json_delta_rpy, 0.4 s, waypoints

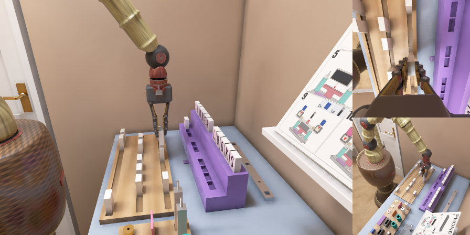R 566 31 940, -1 0 -100, 98 -18 -1, 17. Base. Camera 395 -714 1303, 28 88 -38, 95 -31 -2

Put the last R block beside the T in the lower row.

{"arm": {"position": {"x": 125.3, "y": 95.7, "z": -6.3}, "rotation": {"roll": 0.4, "pitch": -0.4, "yaw": 0.0}, "grip": 0.09}}
